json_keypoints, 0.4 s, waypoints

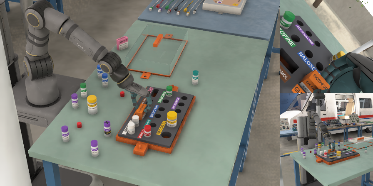R 522 -50 66, 4 -1 -100, 100 6 4, 24, tips 13 20 105, 18 57 105, 3 56 106. Camera 1003 -1361 1120, -29 77 -58, 94 34 -1
{"arm": {"points": [516.7, -48.6, 185.9, 499.7, -51.2, 65.1, 543.5, -48.7, 66.9], "thumb": [12.8, 20.0, 104.5], "index": [17.7, 56.9, 105.4], "middle": [3.1, 56.2, 105.9]}}

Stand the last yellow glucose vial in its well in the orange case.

{"arm": {"points": [494.5, -50.6, 214.4, 462.7, -56.3, 93.2, 535.3, -47.0, 95.8], "thumb": [12.8, 6.5, 104.5], "index": [17.8, 72.1, 105.5], "middle": [3.0, 72.7, 105.0]}}
